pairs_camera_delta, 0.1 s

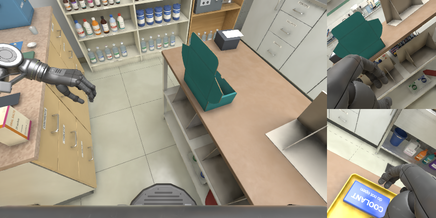R 853 414 358, -7 41 91, 94 -27 19, 66, tips 15 7 124, 23 88 126, 6 88 125, -10 40 66, -21 39 59. L -279 -36 553, 27 62 73, -95 29 11, 23, tips 15 -28 124, 24 -66 125, 7 -66 125, -10 -40 66, -21 -40 59. Base. Head 0 55. Camera 1453, 0 -57 -82

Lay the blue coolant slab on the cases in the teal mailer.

R: position x=+12 y=+14 z=+29 rotation rx=-0.1 ry=+0.5 rz=+0.5 grip=-2 thumb thumb_x=+0 thumb_y=+3 thumb_z=+0 index index_x=+0 index_y=+0 index_z=+0 middle middle_x=+0 middle_y=-1 middle_z=+0 ring ring_x=+0 ring_y=+0 ring_z=-1 little little_x=+0 little_y=+0 little_z=+0 | L: position x=+1 y=+0 z=+0 rotation rx=+0.0 ry=-0.1 rz=+0.0 grip=-1 thumb thumb_x=+0 thumb_y=+0 thumb_z=+0 index index_x=+0 index_y=+1 index_z=+0 ring ring_x=+0 ring_y=+0 ring_z=+0 little little_x=+0 little_y=+0 little_z=+0 | base forward=+0 left=+0 turn_left=+0.0
